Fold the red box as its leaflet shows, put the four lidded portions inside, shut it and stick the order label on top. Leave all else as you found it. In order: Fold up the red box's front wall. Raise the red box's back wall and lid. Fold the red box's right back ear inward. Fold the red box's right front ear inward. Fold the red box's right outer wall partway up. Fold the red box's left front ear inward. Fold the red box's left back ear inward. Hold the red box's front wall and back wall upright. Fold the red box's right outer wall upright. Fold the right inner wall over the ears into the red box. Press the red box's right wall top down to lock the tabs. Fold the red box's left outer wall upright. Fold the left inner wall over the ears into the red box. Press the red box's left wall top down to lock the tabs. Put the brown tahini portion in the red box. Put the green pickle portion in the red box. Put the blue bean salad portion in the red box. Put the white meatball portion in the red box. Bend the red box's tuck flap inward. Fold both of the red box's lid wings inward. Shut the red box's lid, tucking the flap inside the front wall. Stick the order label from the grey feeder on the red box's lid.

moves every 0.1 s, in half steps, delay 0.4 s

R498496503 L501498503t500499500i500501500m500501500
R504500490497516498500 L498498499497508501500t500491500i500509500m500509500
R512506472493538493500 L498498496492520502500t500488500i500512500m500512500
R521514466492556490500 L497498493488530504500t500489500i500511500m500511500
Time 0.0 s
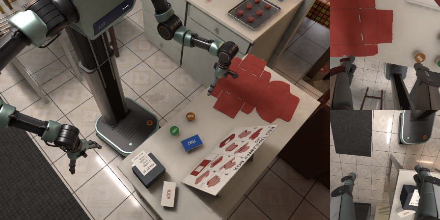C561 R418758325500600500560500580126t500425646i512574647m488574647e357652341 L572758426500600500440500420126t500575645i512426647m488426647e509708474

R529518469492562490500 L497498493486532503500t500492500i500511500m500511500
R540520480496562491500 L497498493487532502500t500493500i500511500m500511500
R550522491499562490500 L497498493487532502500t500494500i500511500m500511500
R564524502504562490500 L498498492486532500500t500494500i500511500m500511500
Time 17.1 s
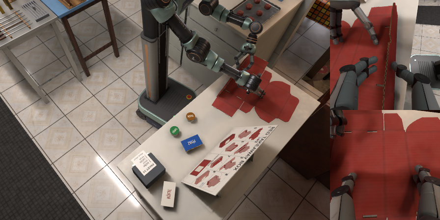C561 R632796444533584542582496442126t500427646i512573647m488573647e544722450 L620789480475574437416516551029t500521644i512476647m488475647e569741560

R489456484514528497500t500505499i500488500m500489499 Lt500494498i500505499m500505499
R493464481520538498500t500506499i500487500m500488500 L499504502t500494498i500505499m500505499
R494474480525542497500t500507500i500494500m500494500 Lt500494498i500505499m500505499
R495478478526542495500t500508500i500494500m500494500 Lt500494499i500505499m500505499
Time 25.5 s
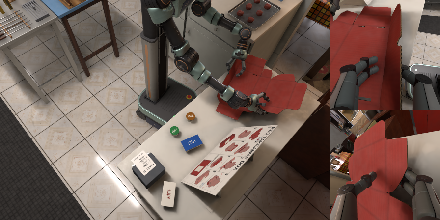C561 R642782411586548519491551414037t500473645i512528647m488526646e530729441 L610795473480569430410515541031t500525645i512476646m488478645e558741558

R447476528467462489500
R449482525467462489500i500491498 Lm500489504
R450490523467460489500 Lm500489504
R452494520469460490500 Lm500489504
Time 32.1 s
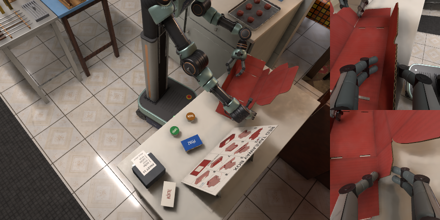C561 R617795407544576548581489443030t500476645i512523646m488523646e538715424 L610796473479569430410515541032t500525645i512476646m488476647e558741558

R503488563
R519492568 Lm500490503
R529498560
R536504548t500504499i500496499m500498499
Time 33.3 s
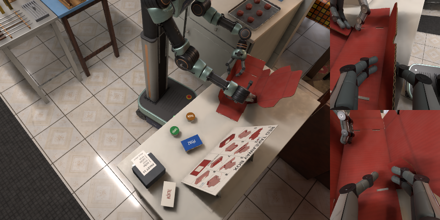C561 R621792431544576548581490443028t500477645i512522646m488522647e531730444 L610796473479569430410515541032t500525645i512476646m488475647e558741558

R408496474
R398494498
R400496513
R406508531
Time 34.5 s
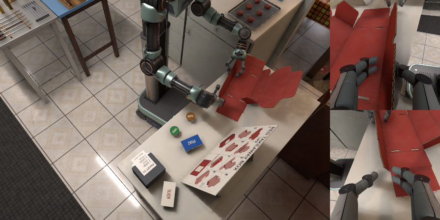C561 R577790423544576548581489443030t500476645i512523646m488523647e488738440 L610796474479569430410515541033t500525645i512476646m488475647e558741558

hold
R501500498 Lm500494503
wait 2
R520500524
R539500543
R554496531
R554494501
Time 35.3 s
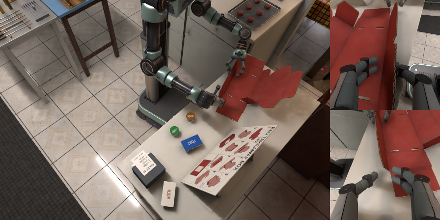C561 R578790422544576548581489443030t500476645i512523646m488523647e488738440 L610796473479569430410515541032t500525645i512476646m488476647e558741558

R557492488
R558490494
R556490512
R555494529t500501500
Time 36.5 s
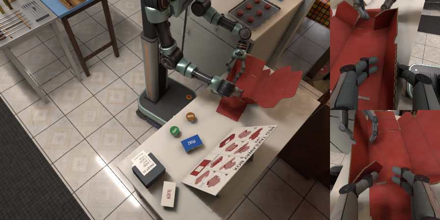C561 R604788438544576548581490443029t500476645i512523646m488523647e512739452 L610796473479569430410515541032t500525645i512476646m488476646e558741558

R500500500t500499500 Lm500495503
Rt500498500
hold
hold
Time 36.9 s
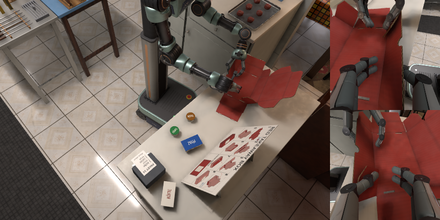C561 R603790445544576548581489443029t500477646i512523646m488523647e511740459 L610796473479569430410515541032t500525645i512476646m488475646e558741558

R503492457
R501484418
R482484397501502498500
R458494408502508497500t500501500m500499500 L497518501t500497500i500503500m500501501
R443496441506526490500t500505499i500497500m500496499 L497512501504498505500t500494499i500505499m500505499
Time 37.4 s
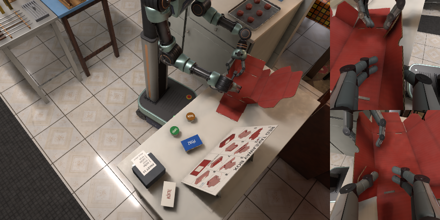C561 R603790445544576548581489443029t500476646i512523646m488523647e511740460 L610796473479569430410515541032t500525645i512476646m488476647e558741558

R441494477513542482500t500502500i500498500m500498500 L498506499504496505500t500483494i500513496m500514496
R441490504519552477500t500506498i500496499m500495499 L500498500502496504500t500475489i500520493m500521493
R444488515519556474500t500499500i500499500m500501500 L500492500502496504500t500475488i500520492m500524492
R445490520519558474500m500501500 L503492499t500479488i500516493m500520492
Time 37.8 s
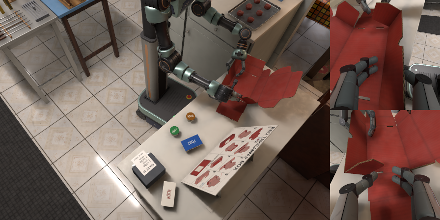C561 R599787427546575548580489441030t500476646i512523646m488523647e508738445 L610796473479569430410515541031t500525645i512477646m488477646e558741558

R447490521519560474500 Lt500485493i500511496
R450490520519558474500 L499498502t500481490i500514494m500519492
R450496520519556474500
R458512519516550477500 Lt500480489i500516493m500521491
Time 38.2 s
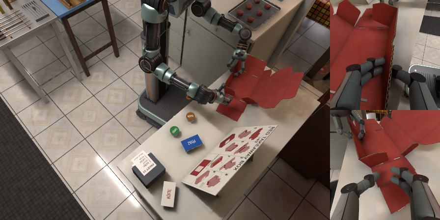C561 R588786424569562536554487417022t500480645i512520646m488519646e482739448 L611795473480570431409513539000t500507639i512493641m488489643e557741557

R469534516513540482500 Lt500480488i500517492m500522490
R486552510508524491500 Lt500479487m500522489
R499558506 Lt500478487i500518491m500522489
R504538500
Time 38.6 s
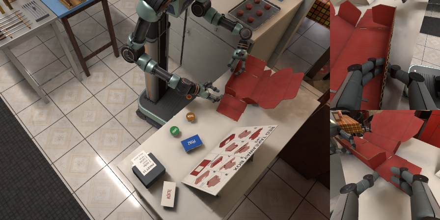C561 R578784427589545510514494401026t500478645i512521646m488521646e461735462 L611795472480570431409512539000t500506640i512494642m488490644e558741557

R502514501
Lt500480488i500517492m500521490
Lt500485492i500513494m500516492
Lt500486493i500512495m500515493
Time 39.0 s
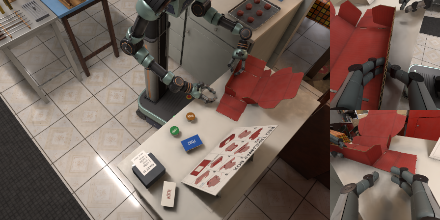C561 R574793429593537495494500400026t500478645i512521646m488521646e461734471 L611795473480570431409512539000t500506641i512494643m488491644e558741557

hold
hold
Lt500484492i500513494m500516493
hold
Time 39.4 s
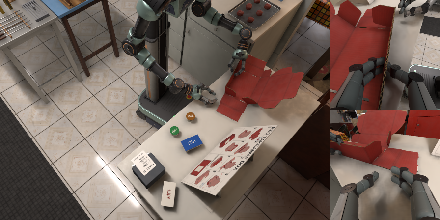C561 R574795429593537495495500400026t500478645i512521646m488521646e462735471 L611795472480570431409512539000t500507641i512494644m488491645e558741557

R496498502 L498500503
hold
Li500514493m500517492
Lt500481489i500516492m500520490
Lt500478486i500519490m500522488
L498496503t500475484i500521488m500525487
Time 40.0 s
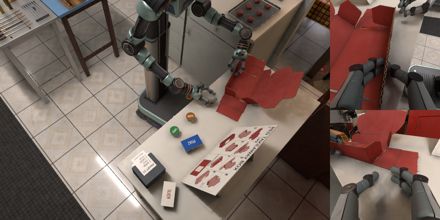C561 R574795429593537495495500400026t500478645i512521646m488521646e462735471 L611795473480570431409512539000t500507642i512494644m488491645e558741557

R495498504500502500500 L496486502500506500500
R493498507498504499500 L496476502500512500500
R490500508498504499500 L496470502500514500500t500477486i500519489m500522488
R490500508500504500500 L496468502500514500500t500482490i500515492m500517491
R492500509500504500500 L496468502500516500500t500484491i500514493m500516492
R492500509500504500500 L496468502500516500500
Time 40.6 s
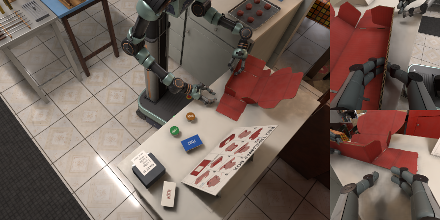C561 R574795430593537494494500400026t500478645i512521646m488521646e462734471 L610793473478570432410512541000t500507642i512494644m488492645e558741557

R490500508500504500500 L496468502500516500500
R494498506500504500500 L496470502500514500500
R510498495 L496482502
R527500484
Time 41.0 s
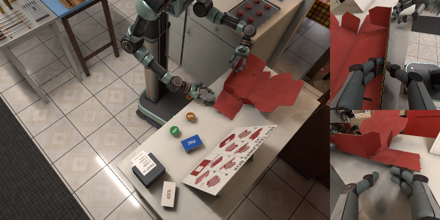C561 R572795431592537491491500400026t500478645i512521646m488521646e461734474 L610787473471570434415512551000t500507642i512493644m488492645e560741556

R536500476
R539500475
R539500475
R535500477t500497500i500504500m500503500 L499500502t500481489i500518490m500518491
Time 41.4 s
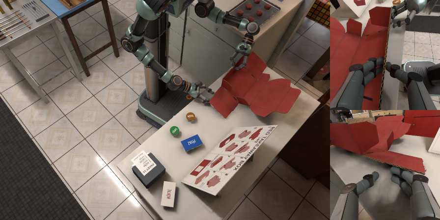C561 R573795431592537489489500401026t500478645i512521646m488521646e461733476 L609782474466570437419512557000t500507642i512493644m488492645e563741555

R522498488496498502500 L496510502500502500500t500478486i500521488m500520489
R509496496493498507500t500498500i500504500 L495524504t500475484i500523487m500521488
R502494501489498510500i500503500 L494532506
R502494501489498510500 L494532506
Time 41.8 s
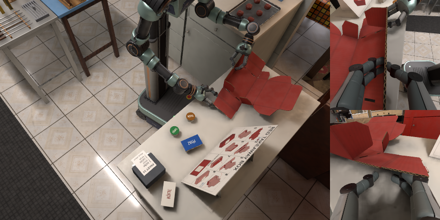C561 R581795425592537490489500401026t500478645i512521646m488521646e468737472 L609783474466570437418512557000t500507642i512493644m488493645e563741555

R503494499489496510500 L494532506i500523487
R503494499489496510500 L495532504t500477485i500521488m500520489
R503492499489496510500 L495534504500500500500t500482489i500517491m500515492
R502494501492496509500i500500501 L495532504t500483491i500516493m500514493
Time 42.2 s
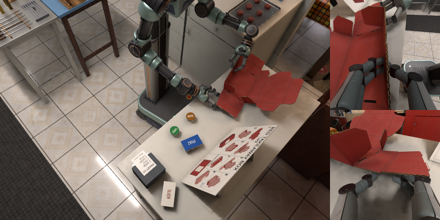C561 R583795424591541489490494401032t500475645i512525646m488524646e470738471 L608788474466570437419512557000t500507642i512493644m488493645e563741555

R502494501494498506500i500499500 L494520506i500515493
Lt500479488i500518491m500517492
Lt500476485i500520489m500519490
Ri500499500 Lt500474482i500522487m500522488
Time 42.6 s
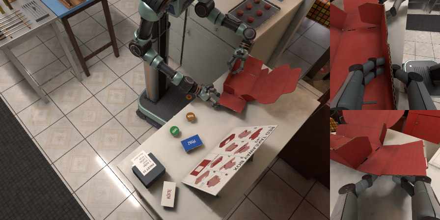C561 R584795424588547488494486401033t500475645i512525646m488524646e471738472 L608794474466569436419513557000t500508643i512494644m488493645e563741556

R502496501500498500500t500499500i500501500m500502500 Lt500474483
R508490498491492504500 Li500522488
R515484495481484507500
R521480492478478510500
R521480492478476510500
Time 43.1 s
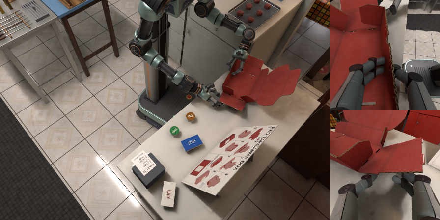C561 R584794424587548487495484401033t500474646i512525647m488524646e471738472 L608795474467569436419513557000t500508643i512494644m488492645e563741556

R521480497477476507500
R517480503477478502500
R514478508477476500500
R512480515476476497500i500499500
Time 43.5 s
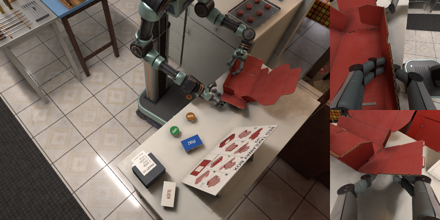C561 R586792423586550491505473404036t500472646i512526647m488526647e473739470 L608795474467569436419513557000t500507643i512494644m488493645e563741556

R510484518476476497500t500503499
R511486521477478495500
R511486521477478495500
R509488520479480496500t500502500 Lm500521490
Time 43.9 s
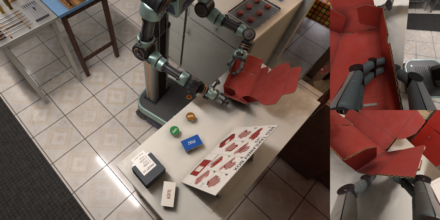C561 R590789423586552497522458412037t500472646i512526647m488526647e476739468 L608795474467569436419513557000t500508643i512494644m488493644e563741556

R501498506496496500500
R494508491516514501500
R488514485527524502500
R486514484527526505500
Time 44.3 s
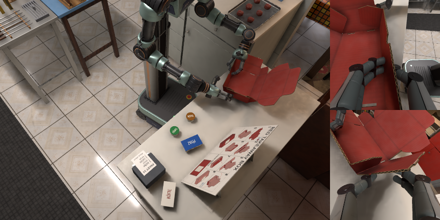C561 R593786427587549502534443425035t500474645i512525647m488526647e477740468 L608795474467570436419513557000t500508643i512494644m488493644e562741556

R486514484527526505500
R482512487526524504500t500499500
R463504503520518503500
R439496523511512502500
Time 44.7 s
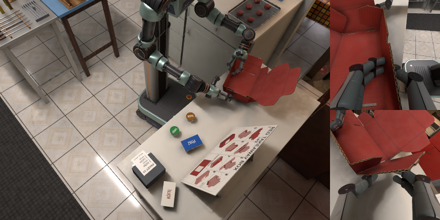C561 R592787426587549501531447421033t500475645i512525647m488526647e477740468 L608795474467570436419513557000t500508643i512494644m488493645e563741556

R424492540t500499501
R420490545
R449492529500500500500t500499500
R481496512
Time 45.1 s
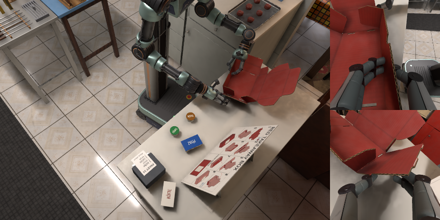C561 R588789423585552496518463409033t500475645i512525647m488526647e473739468 L608795474467570436419513557000t500508643i512494644m488493644e563741556

hold
hold
L499504502
hold
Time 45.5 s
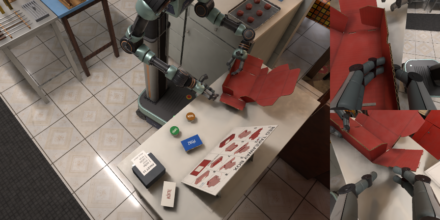C561 R573788431585553495516465408034t500474646i512525647m488526647e460733474 L607795475467570436419513557000t500508643i512494644m488493645e563741556

R505492508500486504500t500502500i500498500m500498500
R512480519502464513500t500510497i500492498m500493498
R518468528502446520500t500503499i500497499m500498499
R520462532501438522500t500510497i500492498m500492498 Lt500473482m500520490
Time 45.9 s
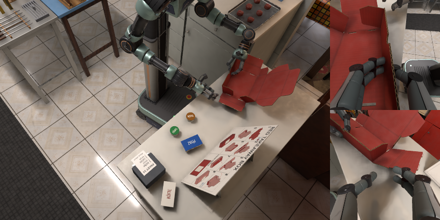C561 R573788431585553495516465408035t500473645i512525647m488526647e459733474 L607795475466570436419513557000t500508643i512494644m488493645e563741556

R519464533501438522500t500497502i500503501m500501501
R519462533501436522500
R521462534501436524500
R523466535501436524500m500502501
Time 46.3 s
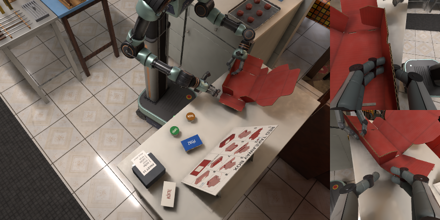C561 R576783435578561517544468416025t500479644i512520646m488522645e462735467 L607795475466570437419513557000t500508643i512494644m488493645e563741556

R538472533501438522500t500499500
R561480531501442522500
R587496523501456517500
R610518512
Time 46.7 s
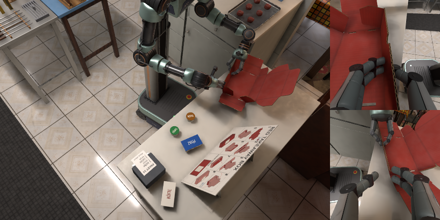C561 R579777443553571547580478444028t500477646i512522646m488522646e478740458 L607795475466570437419513557000t500508643i512494644m488493645e563741556

R621536502501492503500
R616546499
R599548503
R571550511
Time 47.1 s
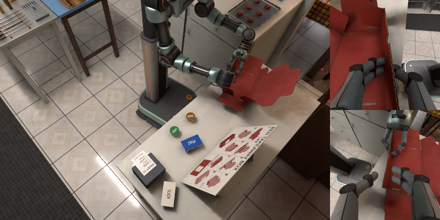C561 R592775449524576561596490475030t500476646i512523647m488523647e509740457 L607795475466570437419513557000t500508643i512494644m488493645e563741556

R541542514
R515524510
hold
hold
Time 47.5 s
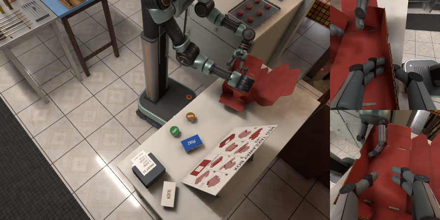C561 R615784449521575562597491478030t500476646i512523647m488523647e532731452 L608795475466570437419513557000t500508643i512494644m488493645e562741556

hold
R498512499 Li500522487m500519491
R499526497
R499532497
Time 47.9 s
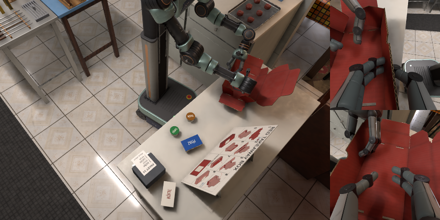C561 R618789451522576562597491477030t500476646i512523647m488523647e537728451 L607795475466569436419513557000t500507643i512494644m488493645e562741556

R498530499
R498524499
R498518499498500499500
R496518500
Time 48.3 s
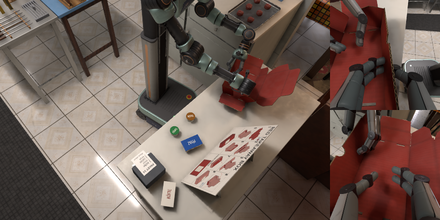C561 R618792451522576562597491477030t500476646i512523647m488523647e537728450 L607795475466569436419513557000t500507643i512494644m488493645e562741556

R496522500m500502501
Rm500503502
Rm500505502
R491520499m500505503
